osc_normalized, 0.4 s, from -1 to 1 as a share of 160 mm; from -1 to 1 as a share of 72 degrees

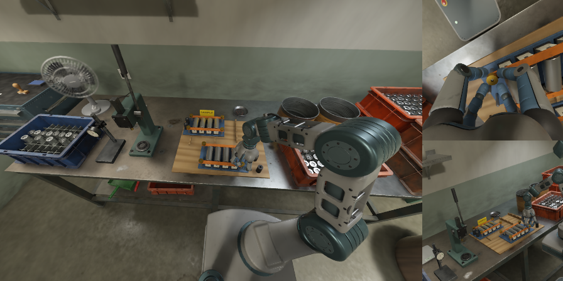R 407 35 899, 0 0 -100, 95 31 1, 32, tips 0 -26 158, 25 0 158, 0 26 158, -25 0 157. Base. Head 4 50. Camera 17 169 1543, 64 5 -77, 8 -100 0

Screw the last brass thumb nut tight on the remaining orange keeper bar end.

[-0.002, -0.001, 0.002, -0.004, 0.000, 0.693, 0.60, 0.000, 0.000, 0.000, 0.000, 0.000, 0.000, 0.000, 0.000, 0.000, 0.000, 0.000, 0.000, 0.000, 0.000, 0.000, 0.000, 0.000]
